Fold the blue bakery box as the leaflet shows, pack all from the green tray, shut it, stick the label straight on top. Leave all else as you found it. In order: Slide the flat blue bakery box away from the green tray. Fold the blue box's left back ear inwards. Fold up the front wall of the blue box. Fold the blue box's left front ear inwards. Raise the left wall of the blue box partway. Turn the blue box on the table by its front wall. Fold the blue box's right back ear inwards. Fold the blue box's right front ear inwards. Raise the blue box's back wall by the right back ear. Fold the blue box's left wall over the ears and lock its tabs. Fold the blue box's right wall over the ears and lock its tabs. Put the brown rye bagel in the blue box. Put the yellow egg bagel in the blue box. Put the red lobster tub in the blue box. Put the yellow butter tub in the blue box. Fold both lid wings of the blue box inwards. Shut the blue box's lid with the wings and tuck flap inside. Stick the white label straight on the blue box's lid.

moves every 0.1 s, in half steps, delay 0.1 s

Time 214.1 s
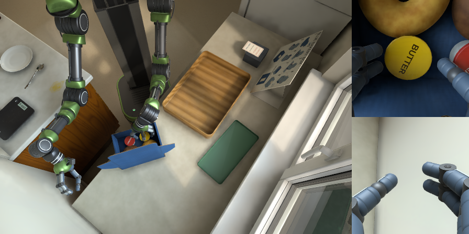C568 R374772271541524412460418459030t500476646i512522647m488522646e356778392 L443817348503599489404500472065t500542645i512459646m488459647e467793440

R501436502e501440496 L501438502e499442496
R501440502e501442496 L501440502e499442496
R501442502e501442498 L501444502e501444496
R501442502e501442498 L501444502e501444496
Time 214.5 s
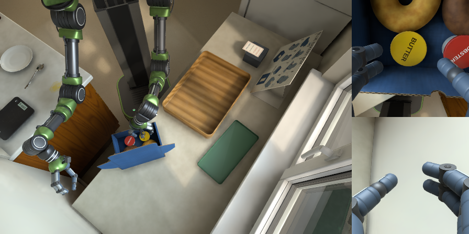C568 R374762271541524412460418459030t500476646i512522647m488522646e356768392 L443806348503599489404500472065t500542645i512459646m488459647e467784440

R501444502e501444498 L501446502e501444498
R503444503e501444498 L501446502e501444498
R503448503e501444498 L501448502e501444498
R503456503e502448501 L501456502e500446500
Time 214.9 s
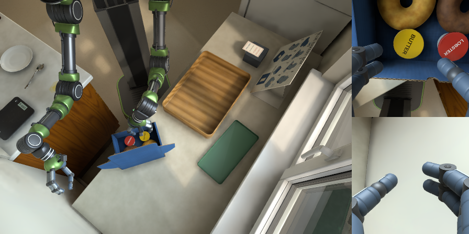C568 R374753271541524412460418459030t500476646i512522647m488522646e356759392 L443798348503599489404500472065t500542645i512459646m488459647e467775440

R501472502e502462501 L501472502e500462500
hold
hold
hold
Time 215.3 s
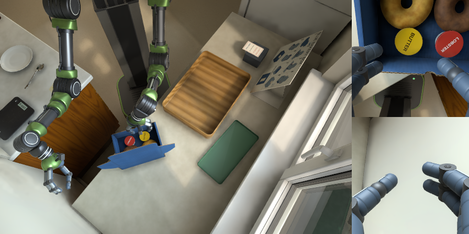C568 R374749271541524412460418459030t500476646i512522647m488522646e356753392 L443793348503599488404500472065t500542645i512459646m488459647e467768440

hold
hold
R504486514491490508500 L520494502487510496500m500501500
R508476521482480518500 L539490501476520491500t500499500i500501500
R512472524474470524500 L554490502468528488500
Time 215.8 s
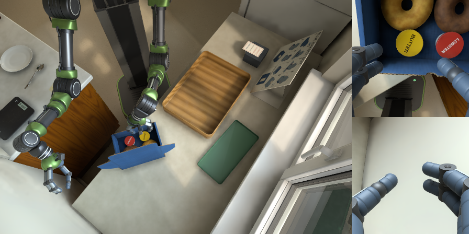C568 R374748271543523413463416460030t500476646i512522647m488522646e356753392 L445793348504599485403500475065t500542645i512459646m488459647e467768441

R514472523471468527500 L557488498464530487500
R515476521471466527500 L556490496464532487500t500496500i500503500m500503500
R513478519471466527500 L554490493463530485500t500499500i500501500m500501500
R511482518473466527500 L554492495463530483500t500496500i500503500m500503500
